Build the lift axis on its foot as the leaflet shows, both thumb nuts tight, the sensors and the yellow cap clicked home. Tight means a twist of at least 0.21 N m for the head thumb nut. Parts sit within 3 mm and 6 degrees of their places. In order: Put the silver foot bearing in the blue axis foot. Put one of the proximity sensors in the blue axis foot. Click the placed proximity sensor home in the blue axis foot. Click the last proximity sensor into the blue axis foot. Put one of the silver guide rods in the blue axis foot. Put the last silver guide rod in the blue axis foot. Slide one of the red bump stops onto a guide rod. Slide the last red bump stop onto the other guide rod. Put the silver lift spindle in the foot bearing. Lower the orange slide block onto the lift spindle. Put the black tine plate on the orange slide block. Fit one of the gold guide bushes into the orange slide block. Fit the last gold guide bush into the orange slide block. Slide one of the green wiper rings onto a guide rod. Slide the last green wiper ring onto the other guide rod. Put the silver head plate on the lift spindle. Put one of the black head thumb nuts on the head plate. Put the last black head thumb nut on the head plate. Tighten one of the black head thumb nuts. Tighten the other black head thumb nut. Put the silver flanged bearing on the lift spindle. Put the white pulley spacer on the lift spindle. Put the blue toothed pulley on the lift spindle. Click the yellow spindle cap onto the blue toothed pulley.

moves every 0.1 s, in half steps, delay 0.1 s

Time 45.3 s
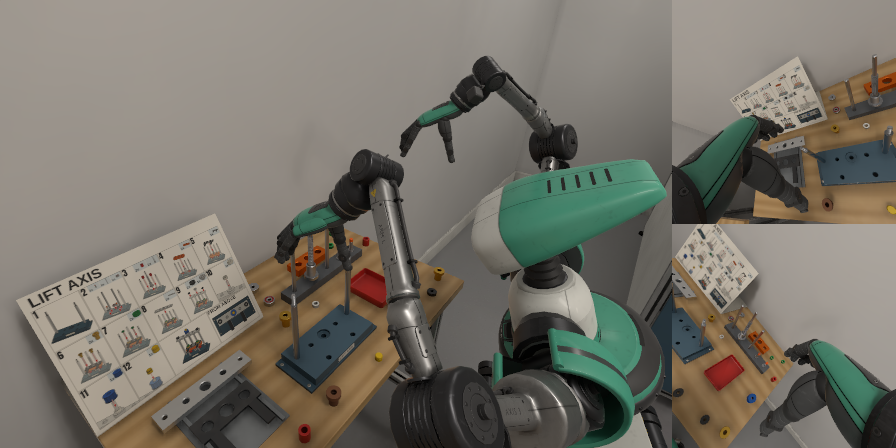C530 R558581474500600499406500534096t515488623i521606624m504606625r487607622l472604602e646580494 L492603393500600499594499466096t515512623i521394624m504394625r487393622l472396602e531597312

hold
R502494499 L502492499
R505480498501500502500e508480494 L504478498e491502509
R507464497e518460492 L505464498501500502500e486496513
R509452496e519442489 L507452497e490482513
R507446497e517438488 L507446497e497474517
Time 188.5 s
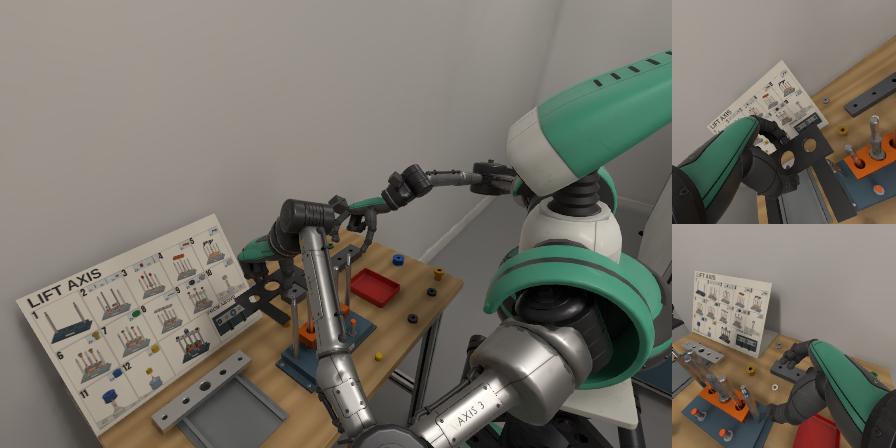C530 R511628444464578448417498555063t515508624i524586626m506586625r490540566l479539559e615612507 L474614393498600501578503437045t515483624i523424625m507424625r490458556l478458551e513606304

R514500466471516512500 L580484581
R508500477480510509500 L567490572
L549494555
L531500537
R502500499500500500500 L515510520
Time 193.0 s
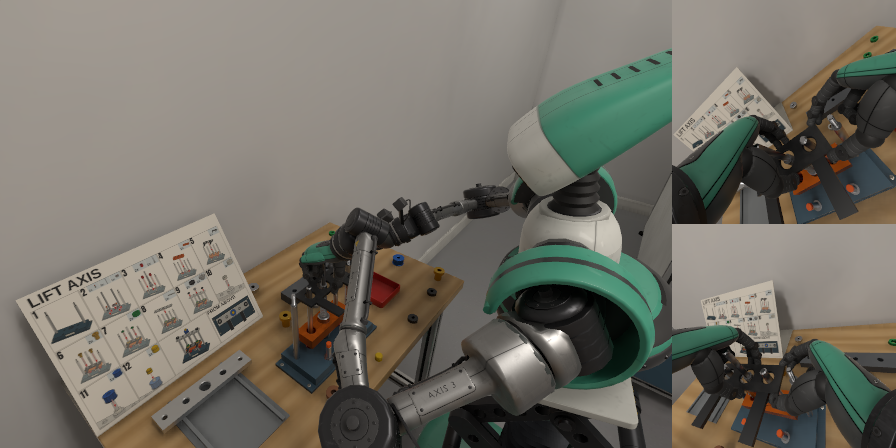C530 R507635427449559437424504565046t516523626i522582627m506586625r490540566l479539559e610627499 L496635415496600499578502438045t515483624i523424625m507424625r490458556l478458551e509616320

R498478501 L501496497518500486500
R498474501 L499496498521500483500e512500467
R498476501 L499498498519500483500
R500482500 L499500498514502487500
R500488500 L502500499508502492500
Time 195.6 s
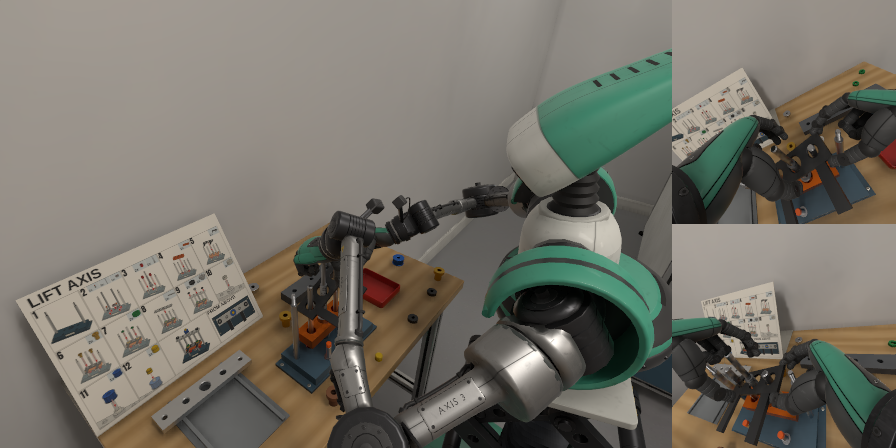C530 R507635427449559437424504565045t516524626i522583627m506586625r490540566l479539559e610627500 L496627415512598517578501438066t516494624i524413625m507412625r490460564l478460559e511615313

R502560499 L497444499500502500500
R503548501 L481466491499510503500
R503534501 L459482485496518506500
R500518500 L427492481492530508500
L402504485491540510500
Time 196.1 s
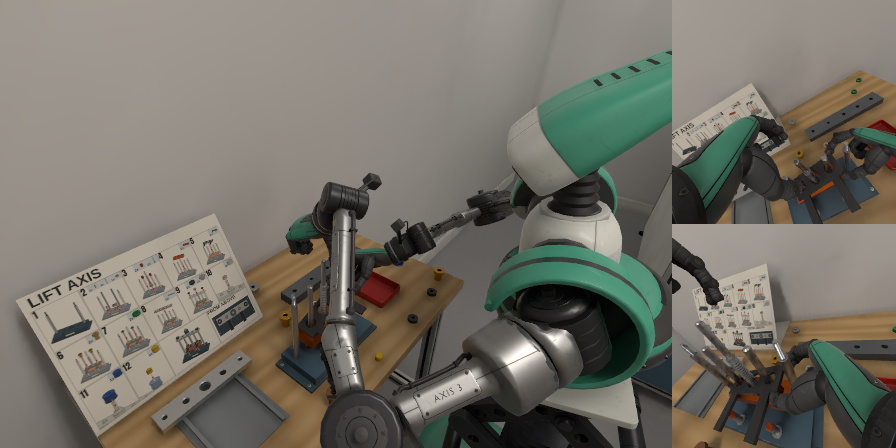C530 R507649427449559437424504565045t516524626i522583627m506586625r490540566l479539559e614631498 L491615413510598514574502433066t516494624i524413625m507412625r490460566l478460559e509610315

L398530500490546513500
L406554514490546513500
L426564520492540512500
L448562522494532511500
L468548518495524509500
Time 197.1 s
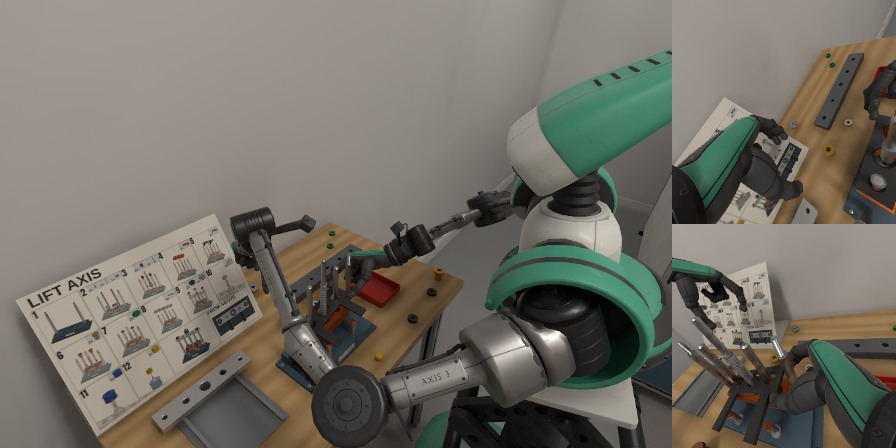C530 R507650427449559437424504565045t516524626i522583627m506586625r490540566l479539559e614631497 L462632417501600500530499405066t516494624i524413625m507412625r490460566l478460559e506613326

R503504497500502500500
R506510493500504500500
R505514496500504500500
R504516498
R503518501
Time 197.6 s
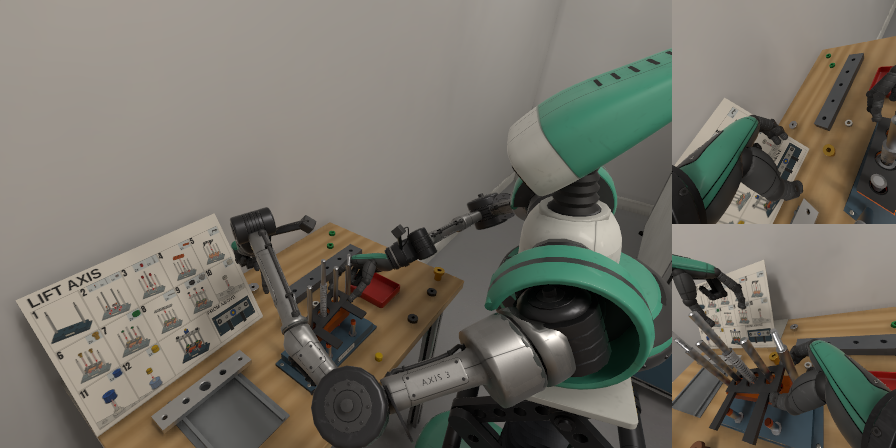C530 R508652427448559438426504567045t516524626i522584627m506586625r490540566l479539559e614633496 L462632417500600500530500405066t516494624i524413625m507412625r490460566l478460559e506613326

R503518501
R500518500
R500520500
R502520499
R502518499e502500499
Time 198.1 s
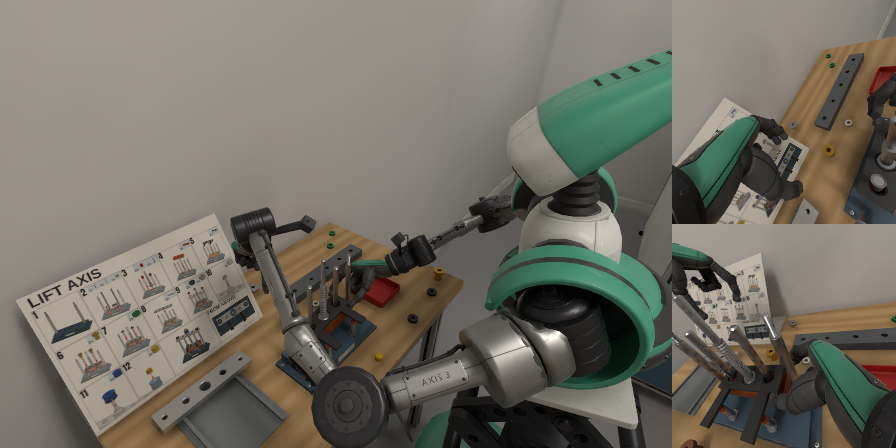C530 R508657427448559438426504567045t516524626i522584627m506586625r490540566l479539559e616635495 L462632417500600500530500405066t516494624i524413625m507412625r490460566l478460559e507613326

R500510500
hold
hold
R502500499
hold
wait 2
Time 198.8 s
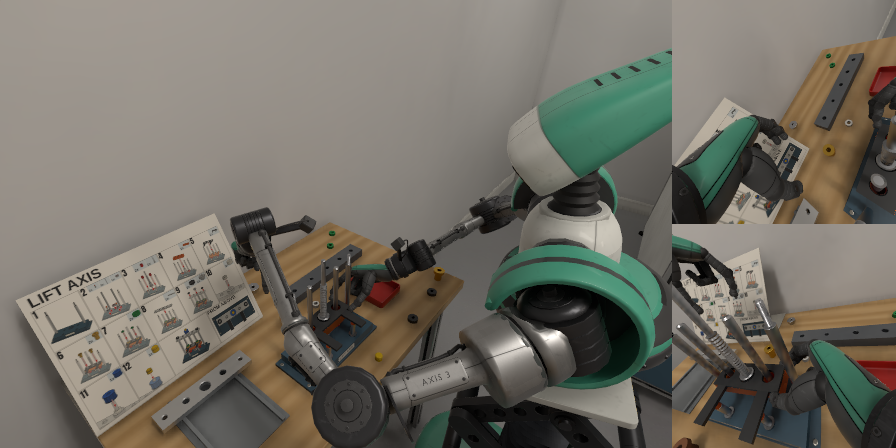C530 R508660427448559439426504567045t516525626i522584627m506586625r490540566l479539559e616635495 L462632417500600500530500405066t516494624i524413625m507412625r490460566l478460559e507613326

R500498500t500500499i499491500
Rt499500500i500499500
Rt500499500i500501500m500501500
Ri500503500m500502500
Rt501499500i500503501m500503500
Rt501498500i500503501m500504500
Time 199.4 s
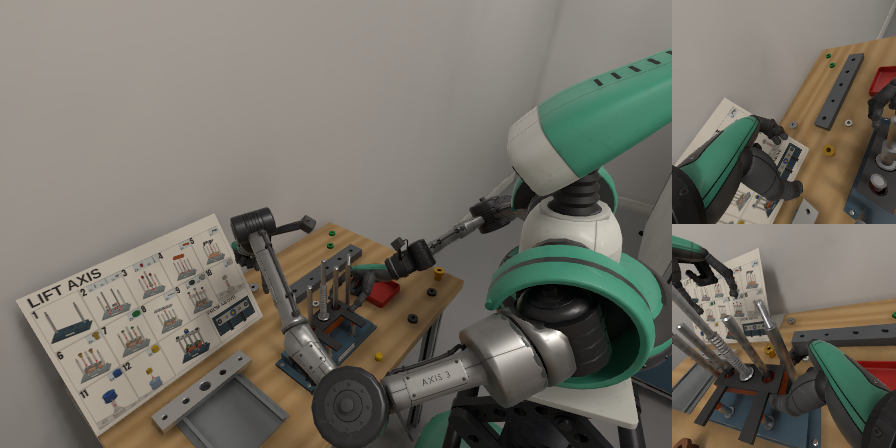C530 R508660427448559438426504567050t516522626i522586627m506588625r490540566l479539559e616635495 L462632417500600500530500405066t516494624i524413625m507412625r490460566l478460559e507613326

Rt500490499i501508500m500507500
Rt499486499i501511499m500504500
Rt499487499i501509498m500501500
Ri501504498m500497500
Ri501502498m500496500
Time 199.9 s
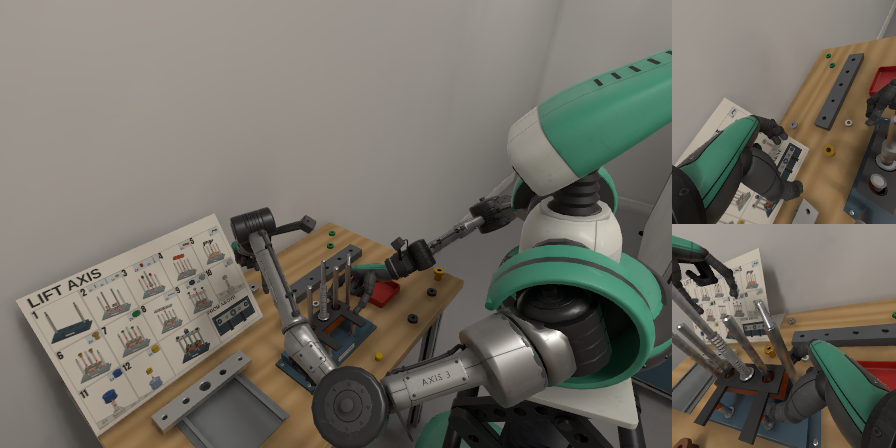C530 R508660427448559438426504567072t515508625i523596627m506593625r490540566l479539559e616635495 L462632417500600500530500405066t516494624i524413625m507412625r490460566l478460559e507613326

Ri501501498m500496500
Ri501503498m500497500
Ri500498498m500498500
Ri500497499
Ri500495500
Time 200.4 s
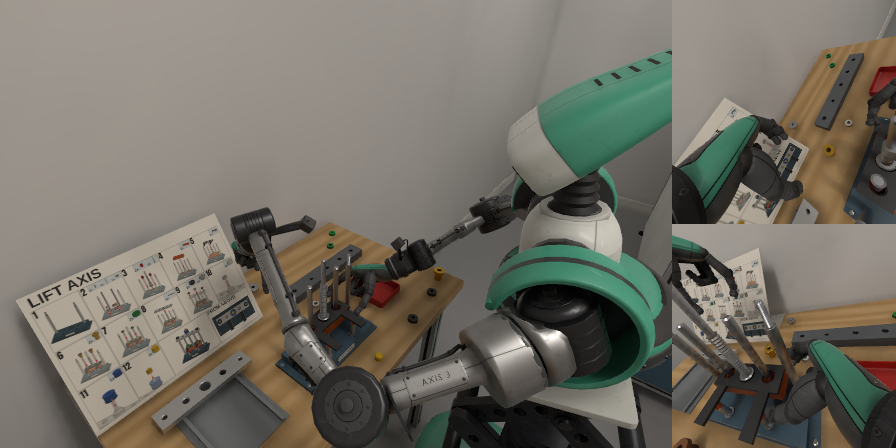C530 R508660427448559438426504567070t515506625i524594625m506588625r490540566l479539559e616635495 L462632417500600500530500405066t516494624i524413625m507412625r490460566l478460559e507613326

Ri500496500
Ri500496500
Ri500496500
hold
R500498500
hold
R504494505
R512486512
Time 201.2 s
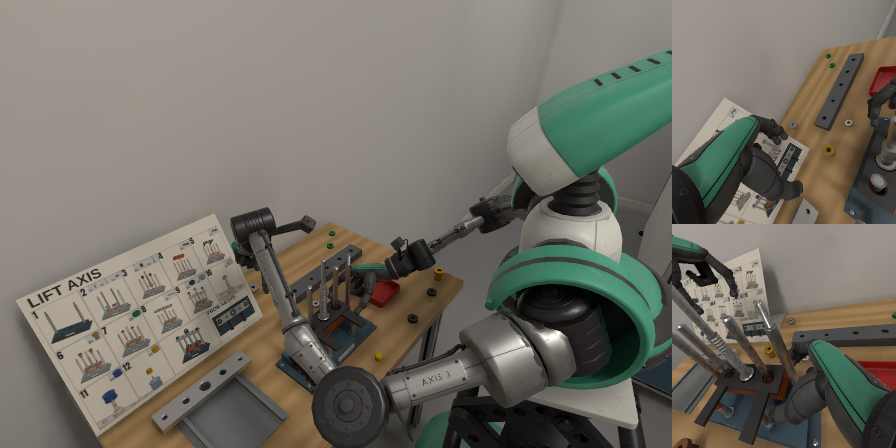C530 R508659427448559438426504567067t515506625i524588625m506588625r490540566l479539559e616635495 L462632417500600500530500405066t516494624i524413625m507412625r490460566l478460559e507613326

R520478522
R526470530
R527466534
R527468532
R520478522
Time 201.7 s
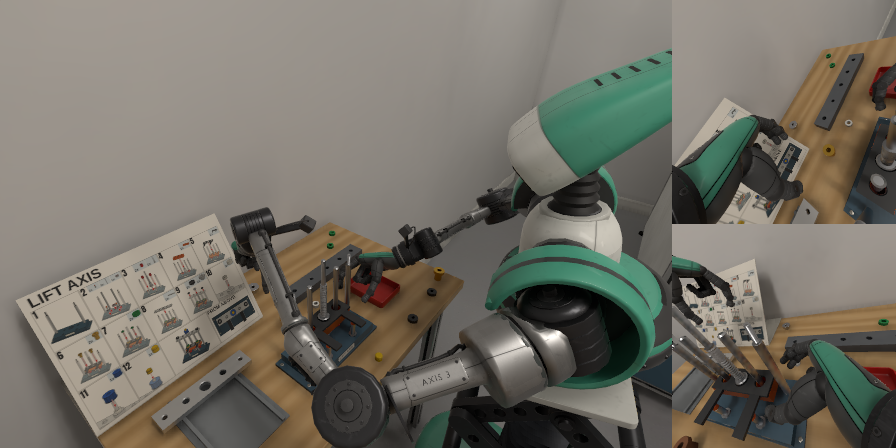C530 R513653433448559439426504567067t515506625i524587625m506588625r490540566l479539559e623629500 L462632417500600500530500405066t516494624i524413625m507412625r490460566l478460559e507613326

R510490509
hold
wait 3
Ri500501500m500499500
Rt500496500i498505500m499487496
Rt500489500i495512500m499467481
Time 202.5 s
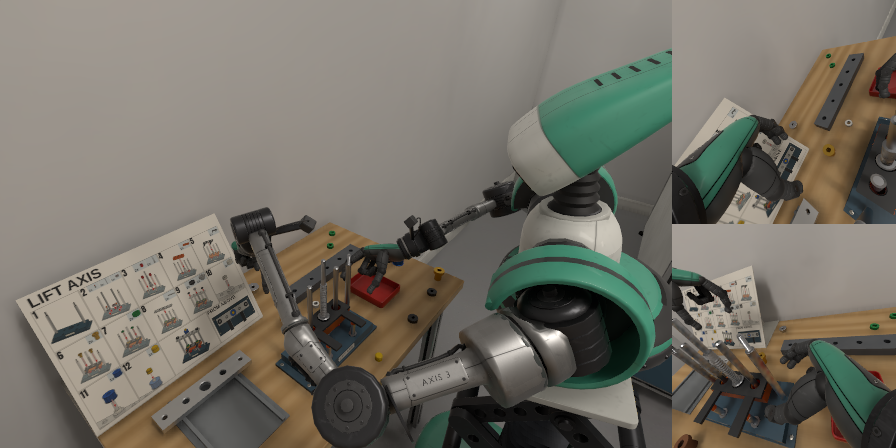C530 R516650436448559438426504567067t515506625i524588625m506588625r490540566l479539559e626625502 L462632417500600500530500405066t516494624i524413625m507412625r490460566l478460559e507613326

Rt500485499i494515499m500461463
Rt500487498i494512498m501472459
hold
hold
Rm500499494
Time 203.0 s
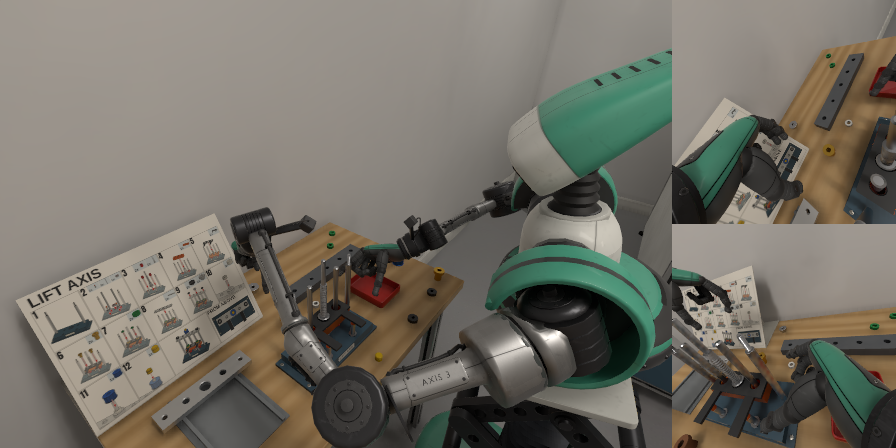C530 R516651436448559438426504567070t515489623i516605624m506544581r490540566l479539559e626625502 L462632417500600500530500405066t516494624i524413625m507412625r490460566l478460559e507613326

Rt500499500m500500496
hold
Rt500502501
R505500507503496501500t500512502i499494502 L496498491
R513504514507488501500t500511501i499489501 L488498477
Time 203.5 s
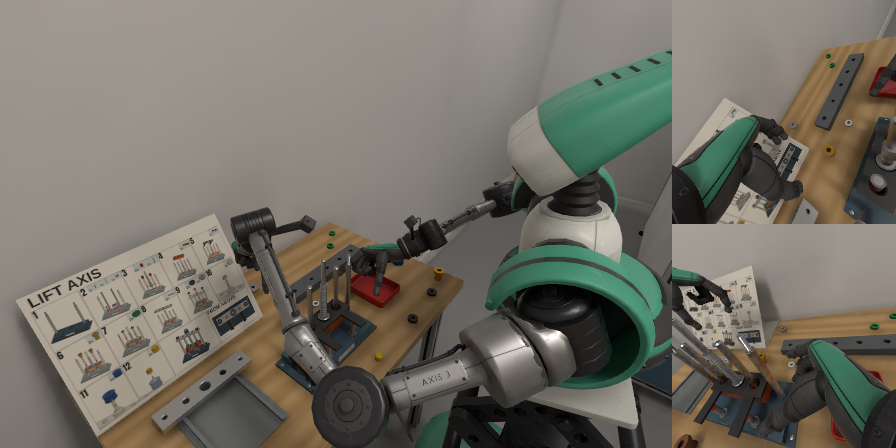C530 R516651436448559438426504567071t515488623i516606624m506543575r490540566l479539559e626625502 L462632417500600500530500405066t516494624i524413625m507412625r490460566l478460559e507613326

R526508526515474505500t500511500i500488501 L478498459
R542514537524460505500t500510500i500489500 L473498446
R551516544528452505500t500512500i500489500 L474498448
R554516545528452505500t500512500i500488500 L483500464
R550514542525456507500t500505500i500496500 L489500479e502492484
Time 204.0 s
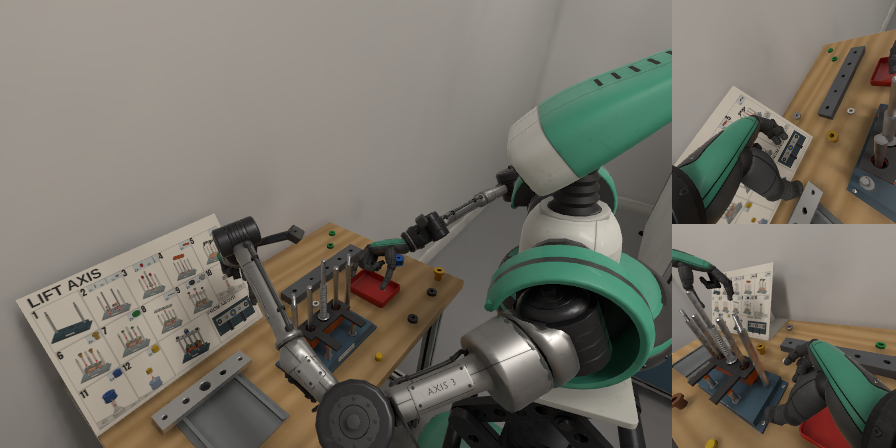C530 R525654443462568437411492544044t515506625i515588626m506543575r490540566l479539559e637612507 L456631406500600500530500405066t516494624i524413625m507412625r490460566l478460559e508612320

R540510533519464505500t500504500i500496500 L495500489
R532506525517470504500t500504500i500494500m500500499e517456504 L498498496
R531506522515474505500t500498500i500499500e513464501
R531506522515474505500t500501500i500497500
R535506520517470504500i500501500
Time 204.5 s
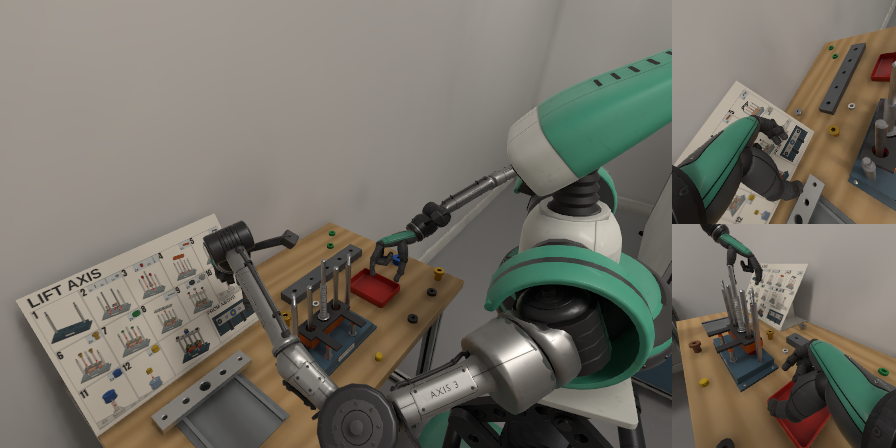C530 R536657452478578441403481512031t515514625i515578626m506543574r490540566l479539559e644598508 L455631403500600500530500405066t516494624i524413625m507412625r490460566l478460559e508611318

R540506522519466503500t500501500
R542506523521464504500
R550506527525458507500
R562508533527450508500
R570508538532444508500
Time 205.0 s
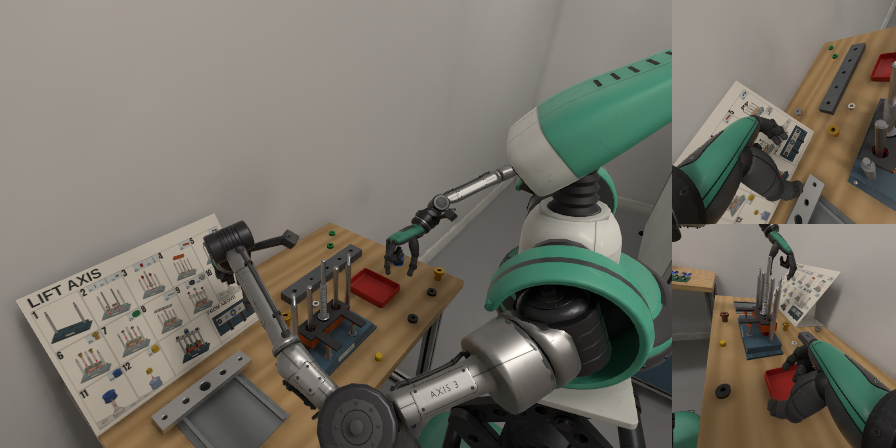C530 R547659459491587452405478478032t515514625i515579626m506543574r490540566l479539559e651594507 L455631403500600500530500405066t516494624i524413625m507412625r490460566l478460559e508611318

R573508539534444508500
R573508539534444508500
R574510536533444506500
R573508534533446506500
R568506532530450505500
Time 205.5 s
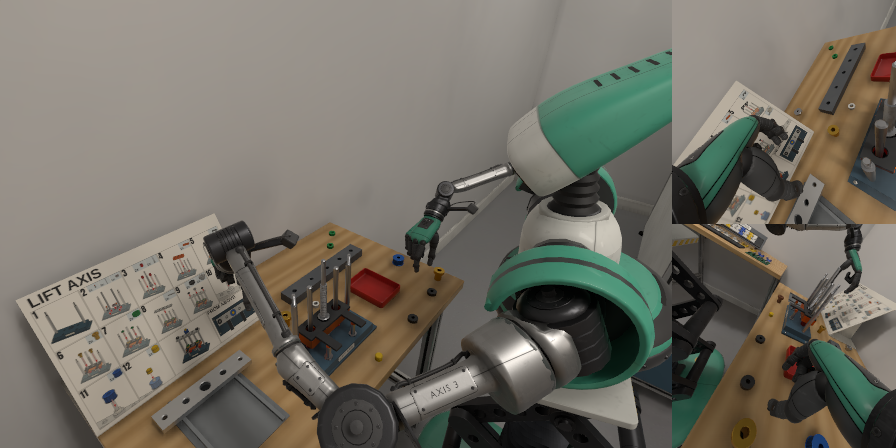C530 R567662470501598479430485430032t515514625i515579626m506543574r490540566l479539559e659590503 L455631403501600500530500405066t516494624i524413625m507412625r490460566l478460559e508611318

R557506526526458504500
R541506520519468503500
R524510511512480502500
R510518504
R503518501502498499500
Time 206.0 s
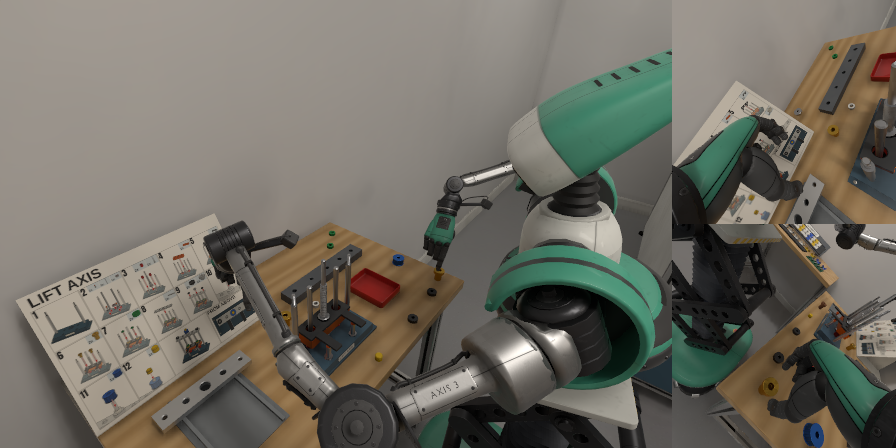C530 R580664476500600499458499409032t515514625i515579626m506543574r490540566l479539559e665587500 L455631403500600500530500405066t516494624i524413625m507412625r490460566l478460559e508611318

R500510500
hold
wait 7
L500500500
R498500501
hold
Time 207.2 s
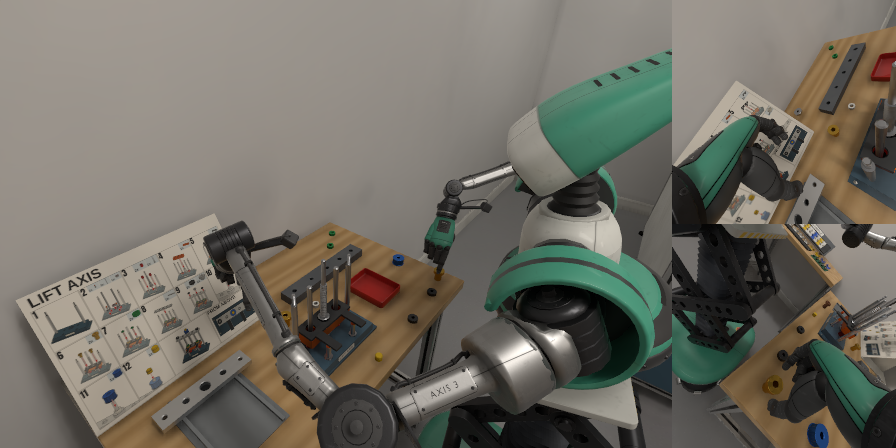C530 R580667476500600500459500409032t515514625i515579626m506543574r490540566l479539559e664588500 L455631403500600500530500405066t516494624i524413625m507412625r490460566l478460559e508611318

hold
R502500499
R500510496
R498520494502500499500
R498524496
R500522500
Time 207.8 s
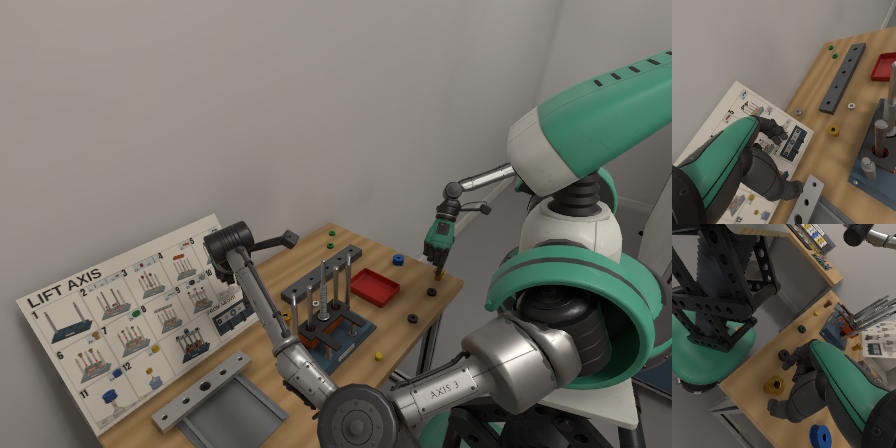C530 R580669476500600500459500409032t515514625i515579626m506543574r490540566l479539559e663588501 L455632403500600500530500405066t516494624i524413625m507412625r490460566l478460559e508611318

R500514500
R500504500
hold
hold
Rt500505500i500494500
Rt500511500i500489500
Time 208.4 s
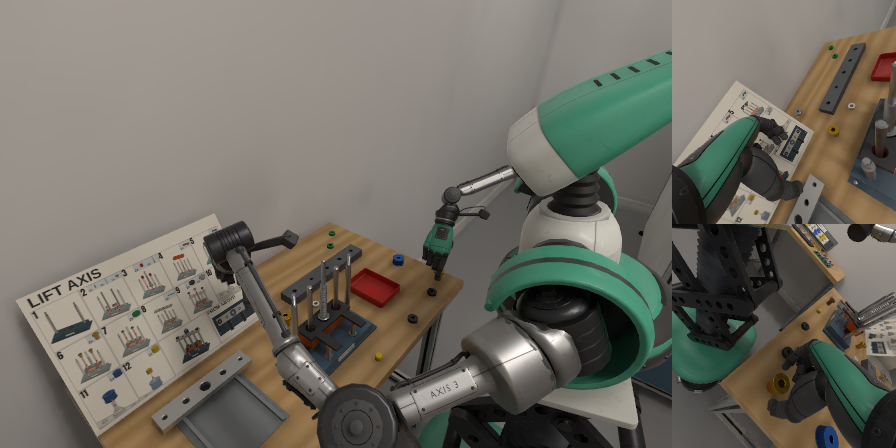C530 R580672476500600500459500409032t515514625i515579626m506543574r490540566l479539559e662589502 L455632403500600500530500405066t516494624i524413625m507412625r490460566l478460559e508611318

Rt500512500i500488500
Rt500511500
Rt500504500i500494500m500500501
Rt500502499i501495499
Rt500506498i501491498m500500498r500500498l500501498
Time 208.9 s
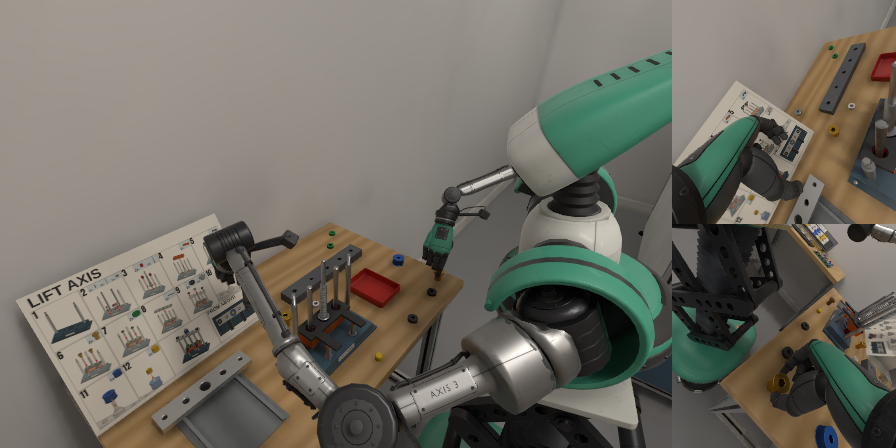C530 R580672476500600500459500409016t515525625i515569626m506543574r490540566l479539559e662589502 L455632403500600500530500405066t516494624i524413625m507412625r490460566l478460559e508611318

Rt501511497i502488496m500500497r500500497l501500497
Ri501489497m500500497l501500497
Rt501513497i501488497m500500497r500500497l501501498
Rt501511498i501490498m500500497r500500497l501500498
Rt501507499i501493499m500500497l500500498
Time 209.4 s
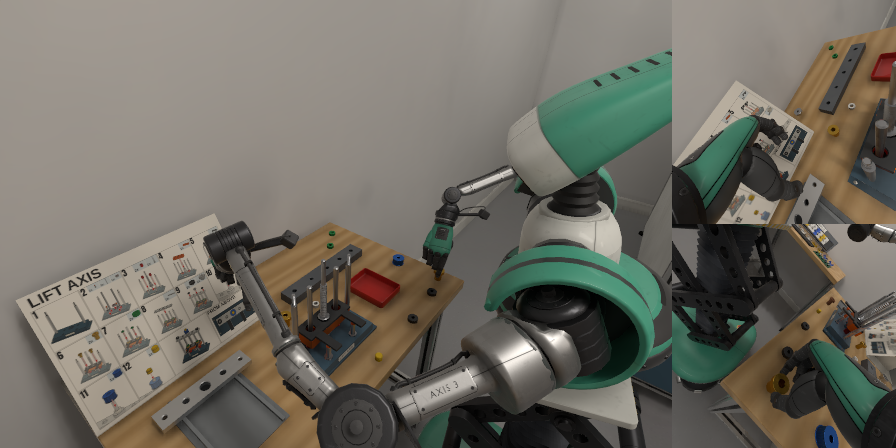C530 R580672476500600500459500409015t515525624i515566625m507543571r490540563l479539556e662589502 L455632403500600500530500405066t516494624i524413625m507412625r490460566l478460559e508611318

Rt501506499i501494499m500500497r500500497l500500498
R500490500r500501498l500501499
R500472500m500501498
R497460499m500501499l500501500
R493460494 L499498498
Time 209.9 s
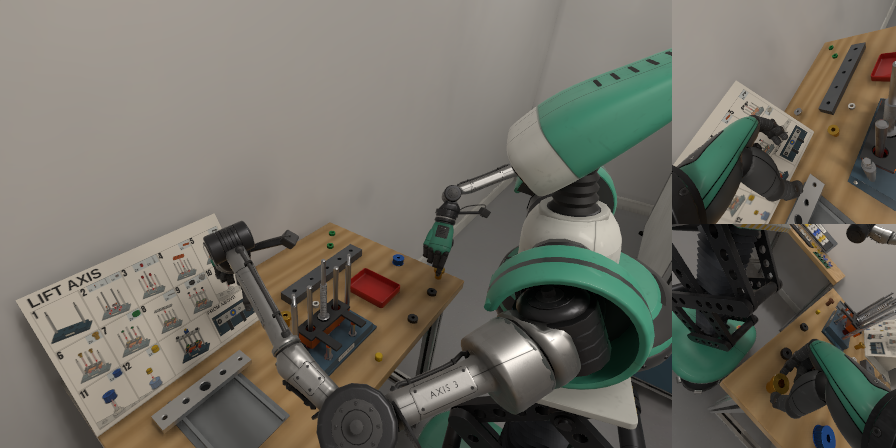C530 R580669476500600500459500409016t515524625i515567626m507544567r490541559l479540554e663588501 L455632403501600500530500405066t516494624i524413625m507412625r490460566l478460559e508611318

R478460483t501508498i501493498
R457456470500498500500t501509498i501492498r499501499
R436446455t501510498i501490498m500500499r499501498l500500499
R422432444t501511498m500500498l500501498
R418420439t501512498i501488497m500501497r500501498 L500500500
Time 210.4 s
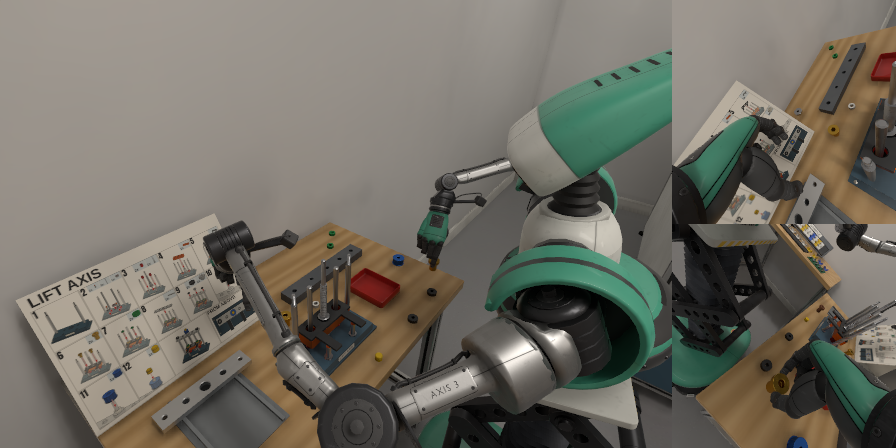C530 R571657470500600500460501408016t515525624i515567626m507544566r490542558l478541553e658590504 L455631403500600500530500405066t516494624i524413625m507412625r490460566l478460559e508611318

R420414438500498500500t501512497i502487496e408510530
R424410439t501512497r500501499l500500499
R426408438499498503500
R423414437
R416422435
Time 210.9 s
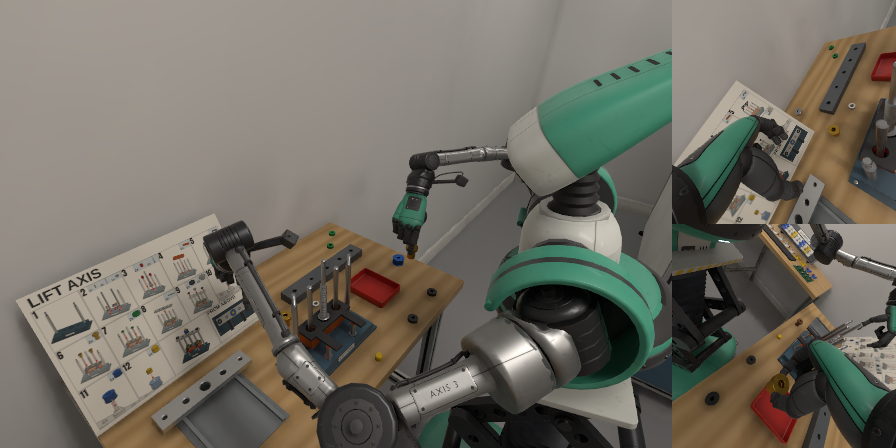C530 R550635454500600501461501408016t515524624i515566625m507545563r490543556l478542551e632592511 L454631403500600500530500405066t516494624i524413625m507412625r490460566l478460559e508611318

R409434434500498500500
R402444433e371476472
R398454432e376472459
R396460433e385474449
R399468436e398478443
